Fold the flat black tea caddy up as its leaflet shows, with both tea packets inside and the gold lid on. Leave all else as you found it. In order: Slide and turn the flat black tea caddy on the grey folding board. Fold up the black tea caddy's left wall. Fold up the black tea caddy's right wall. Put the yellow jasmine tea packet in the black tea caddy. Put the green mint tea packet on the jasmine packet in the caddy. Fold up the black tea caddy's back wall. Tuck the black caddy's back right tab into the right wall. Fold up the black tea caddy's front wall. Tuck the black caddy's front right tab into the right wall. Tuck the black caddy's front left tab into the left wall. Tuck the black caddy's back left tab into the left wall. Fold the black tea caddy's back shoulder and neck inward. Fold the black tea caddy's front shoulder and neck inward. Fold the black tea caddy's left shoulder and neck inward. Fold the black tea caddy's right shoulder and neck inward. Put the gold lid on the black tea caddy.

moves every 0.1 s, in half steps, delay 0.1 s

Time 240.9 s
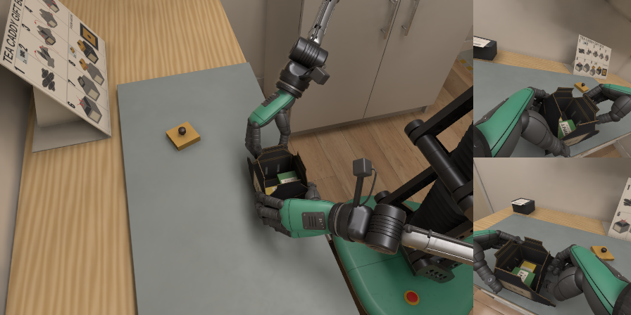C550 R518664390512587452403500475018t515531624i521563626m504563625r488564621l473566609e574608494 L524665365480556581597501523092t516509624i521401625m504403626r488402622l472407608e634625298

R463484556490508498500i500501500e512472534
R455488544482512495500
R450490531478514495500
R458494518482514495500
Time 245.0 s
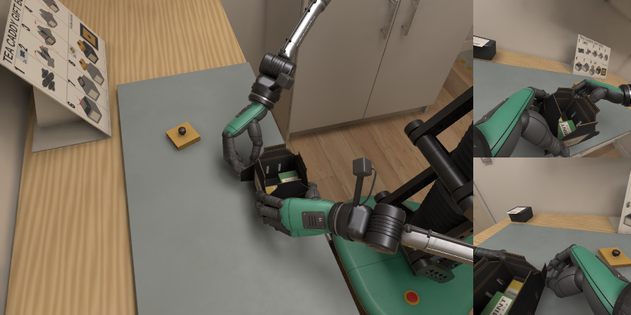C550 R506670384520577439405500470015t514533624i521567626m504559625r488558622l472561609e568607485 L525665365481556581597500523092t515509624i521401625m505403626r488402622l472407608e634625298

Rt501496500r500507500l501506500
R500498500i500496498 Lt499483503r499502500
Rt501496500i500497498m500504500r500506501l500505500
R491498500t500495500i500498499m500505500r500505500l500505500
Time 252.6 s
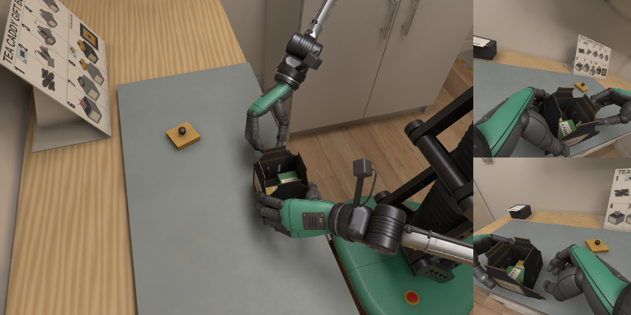C550 R521663397511582443402500481020t515529624i521564625m504565625r488565621l473567609e582608503 L525665365481556581597500523092t516509624i521402625m505403626r488403622l472407608e635625298

R533474526514512502500 Lt499484503i500506501r500501500
R519484517510508502500 Lt498482503i500507501
R509492509506504499500 Lr500502500
R504498505 Li499508502m500509501
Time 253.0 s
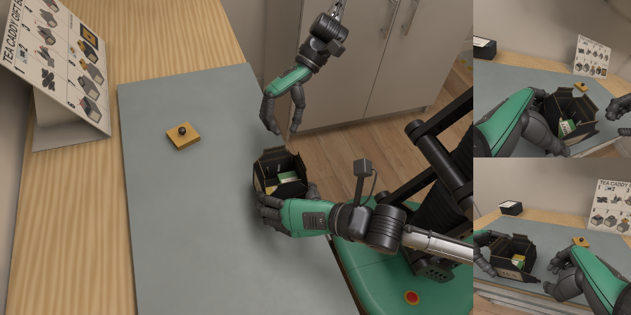C550 R527658402505586450401499489021t515529624i521565625m504565625r488566621l473567609e584606507 L525665365481556581597500523091t516508624i521402625m504403626r488402622l472407608e634625298

Lt498486503i499507502r500503501
R500500500500500500500 Lt498488502m500508500
Lt497486503
Lt497483503r500501500
hold
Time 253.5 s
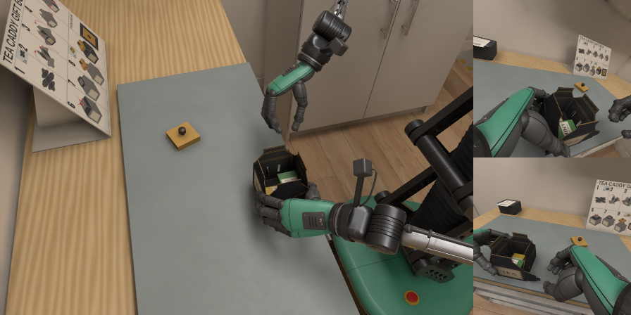C550 R527658403506587450401500489021t515529624i521565625m504565625r488566621l473567609e584606507 L524665365480556581597500523092t516508624i521401625m505403626r488402622l472407608e635625298

hold
R498502501
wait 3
R497520490t500502500i500498500m500498500r500498500l500498500e493508490
R497538479500502500500t500504499i500499500m500499499r500495500l500495500e489520478
R498544474500508500500t500502500m500498500r500498500l500498500
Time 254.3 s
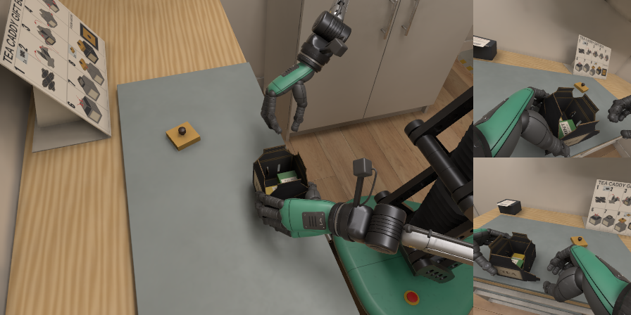C550 R527661402506587450401500489020t515530624i521564625m504564625r488565621l473566609e583608505 L524665365480556581597500523091t516508624i521401625m505403626r488402622l472407608e634625298

R500538478500514500500t500504500i500497500m500495500r500495500l500496500
R503532483500520500500m500496500
R504524485500524500500t500503500i500496500m500495500r500495500l500495500
R502514490500518500500t500504500i500496500m500495500r500495500l500495500
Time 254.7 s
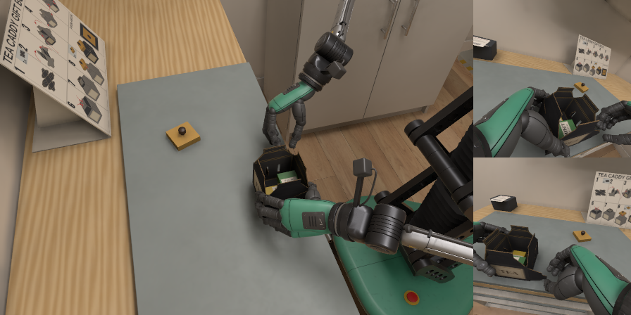C550 R527668398500587450400500500012t515534624i521561625m504560625r488559621l473562609e583615500 L524665365481556581597500523091t516508624i521401625m505403626r488402622l472407608e634625298

Rr500495500l500495500
Rt500504500i500496500m500495500r500495500l500495500
Rt500504500i500496500m500495500r500495500l500495500
Rt500504500i500496500m500495500r500497500l500497500
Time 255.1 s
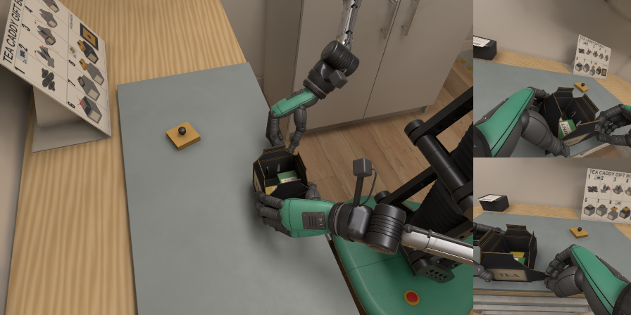C550 R527670397497587450400500506003t515538624i521557625m504554625r488553622l473555609e584616499 L524665365481556581597500523091t516508624i521401625m505403626r488402622l472407608e634625298

R502500499500498500500t500504500i500496500
R509500500500488500500t500504500i500496500
R518500500500476500500t500504498i500498499m500499499r500497500l500497500
R521500497500468500500t501509496i500495497m500498498
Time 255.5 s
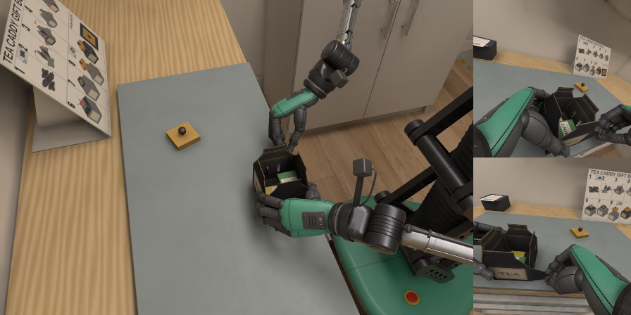C550 R529670397500587450400500500000t515541625i521554626m504550625r488551622l473553609e584615500 L524665365481556581597500523091t516508624i521401625m505403626r488402622l472407608e634625298

R520500490500466500500t502515493i499492496m500496498r500497500
R516500483500466500500
R515500480500470500500t501509497i499494498m500498499
R507498483498488501500t501502499i500498499m500499499
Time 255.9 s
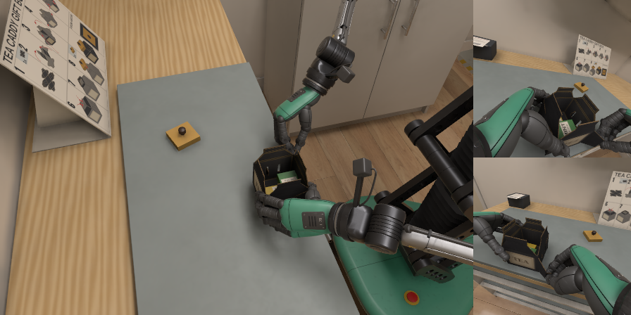C550 R533670395512587452403500477000t514544623i521554625m504549625r488548622l473550609e582611501 L524665365481556581597500523091t515508624i521401625m505403626r488402622l472407608e634625298

R499498489498508501500t501498501i501501500m500501500r500501500l500501500
R494500492500518500500t501498500i501502500m500502500r500502500l500502500
R489500492500518500500t501498500i500503500m500503500r500503500l500503500
R486500494500516500500t501498500i500503500m500503500r500504500l500503500
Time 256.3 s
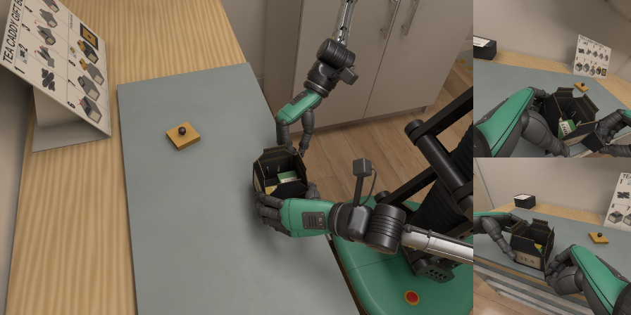C550 R533670392509587451402500481000t514540624i522556625m504551625r488549622l473551609e583614499 L524665365481556581597500523091t515508624i521401625m505403626r488402622l472407608e634625298

R486500494500518500500l500503500e496510487
R489500492500522500500t502493500i500507501m500510501r500508500l499510500
R492502488500528500500t503493499m500511500r500512500l500510500
R496502487500532500500t504494499m500509500r500511500l500508500
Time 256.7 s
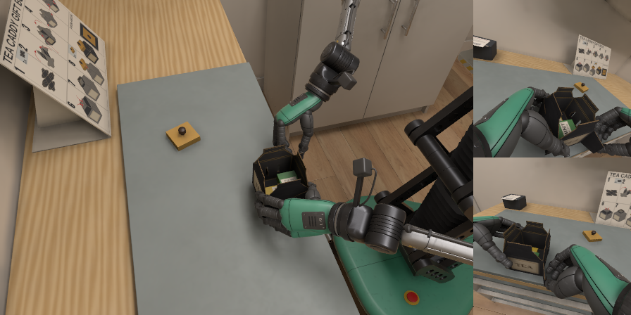C550 R531669391503587450400500494014t513531625i521561625m504558625r488555621l472559609e582617496 L524665365480556581597500523091t515508624i521401625m505403626r488402622l472407608e634625298

R497500488500532500500t503497499m500504500r500507500l500506500
R496498493500522500500t503500500
hold
Rt502504500
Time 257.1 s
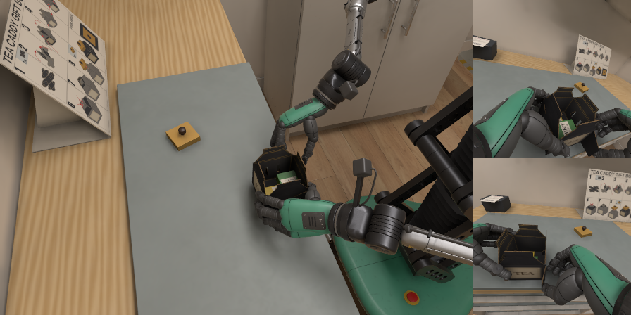C550 R531670389495586450401500511025t515524624i521564626m504564625r488565622l472566609e583621492 L524665365480556581597500523091t515508624i521401625m505403626r488402622l472407608e634625298

R498500501500500500500t502501499i500504499m500504500r500504500l500504500
R504500505500492500500
R511500508500482500500t501501499i500504500
R516500510500476500500
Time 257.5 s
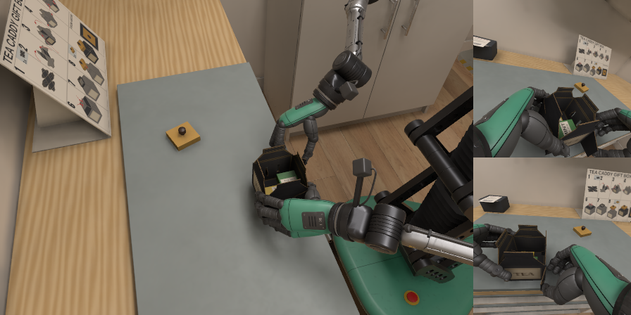C550 R531670390496587450400500508028t517525624i521567625m504567625r488568622l473570609e583620494 L524665365480556581597500523091t515508624i521401625m505403626r488402622l472407608e634625298

R514500511500478500500t499501500i500498500m500498500r500498500l500498500
R495500504500490500500i500499499m501500500
R475500499500502500500t499506500i499497499m500499500r500497500l500497500
R466500503500510500500t499500501i500499500m500499500
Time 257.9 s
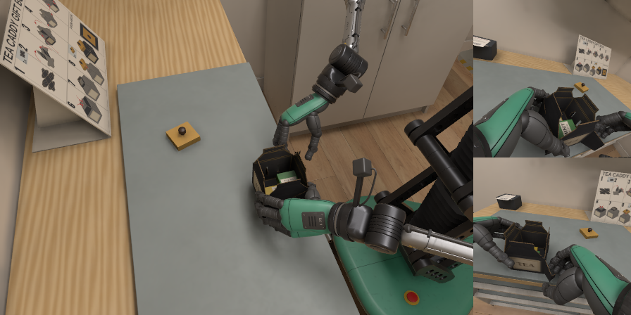C550 R532670391502587450400500496027t516525623i521566625m504567625r488567622l473569609e583618496 L524665365480556581597500523091t515508624i521401625m505403626r488402622l472407608e634625298

R469500510500512500500t499502501i500498501m500497500
R471502514500516500500t500501500i500501500m500499500e493498495
R470500512500518500500t500509498i500497499m500498499r500496500l500496500e493502490
R476500505500520500500t501514496i500494498m500497499r500495500l500495500e495508485
